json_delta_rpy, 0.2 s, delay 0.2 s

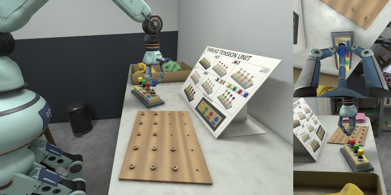R 548 -91 888, 0 0 -100, -84 54 0, 22, tips 0 -19 146, 17 10 146, -16 9 147. Camera 237 -686 1118, 37 83 -43, 90 -43 -5

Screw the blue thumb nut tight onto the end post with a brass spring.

{"arm": {"position": {"x": 0.2, "y": 1.2, "z": -2.8}, "rotation": {"roll": 0.1, "pitch": 0.0, "yaw": 0.7}, "grip": 0.04}}
